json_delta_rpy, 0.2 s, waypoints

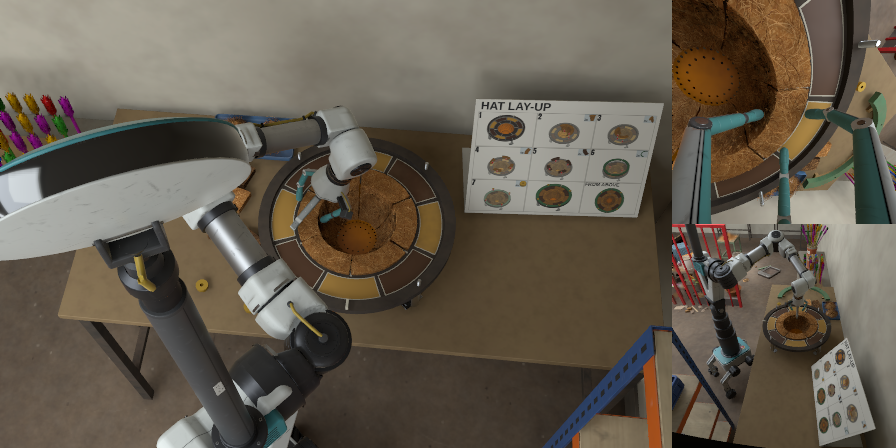R 387 -456 117, 29 26 -92, 69 61 39, 72, tips 0 -42 199, 37 22 200, -37 21 200. Base. Camera -358 68 1748, 37 -30 -88, -67 -75 -2

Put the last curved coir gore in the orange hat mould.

{"arm": {"position": {"x": 3.0, "y": 2.8, "z": 1.6}, "rotation": {"roll": 0.1, "pitch": -0.2, "yaw": 0.0}, "thumb": {"thumb_x": 0.0, "thumb_y": -0.1, "thumb_z": 0.5}, "index": {"index_x": -0.2, "index_y": 0.1, "index_z": 0.0}, "middle": {"middle_x": 0.4, "middle_y": -0.1, "middle_z": 0.0}}, "base": {"forward": 0.0, "left": 0.2, "turn_left": 0.0}}
